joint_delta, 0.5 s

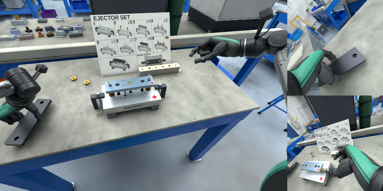R joints 19 47 19 100 92 -75 27, 518 -330 224, 6 84 -54, 100 -8 0, 16, tips 15 25 124, 15 68 125, 6 44 74, -10 40 66, -22 39 60. L joints 84 53 -90 101 49 -102 123, 518 307 39, -1 0 -100, -26 -96 0, 52, tips 15 -14 124, 23 -81 125, 7 -81 125, -10 -42 56, -22 -42 51. Torso joints 228. Base. Head -15 39. Camera 145 -22 478, 65 -20 -73, -26 -97 4

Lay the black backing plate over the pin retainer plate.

R498499502500501500499499t500500500i499500500m500500500r500500500l500500500 L504501504505502493499485t503462490i498520497m499519495r500500500l501501500 B500500500 E500499
